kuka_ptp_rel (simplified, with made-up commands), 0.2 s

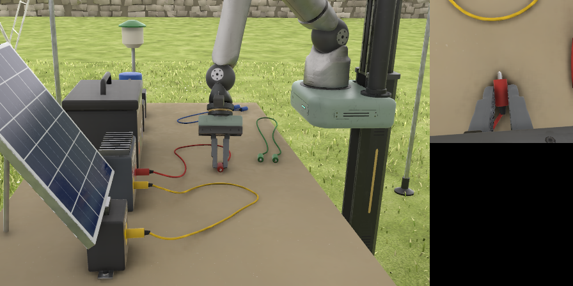R joints -28 47 12 110 56 12 -106, 426 386 797, 3 42 -91, 100 -7 0, 14. Torso joints 532. Base. Camera 558 1557 1230, -10 -95 -31, -100 9 2

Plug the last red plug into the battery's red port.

PTP_REL {A1 -1.29, A2 -2.03, A3 -1.63, A4 0.50, A5 -0.52, A6 1.36, A7 2.23}
GRIP(0.3)
